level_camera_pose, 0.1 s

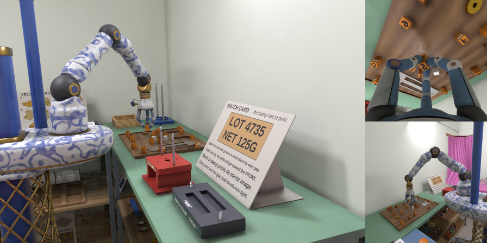R -204 326 1658, 1 100 2, 88 -2 47, 15, tips 0 -18 146, 9 5 143, -16 10 146. Base. Camera 422, -1 18 98, 100 3 0
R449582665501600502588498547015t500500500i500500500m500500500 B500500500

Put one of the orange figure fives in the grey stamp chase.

R454579652502600501596498529000t500509496i497498499m508489495
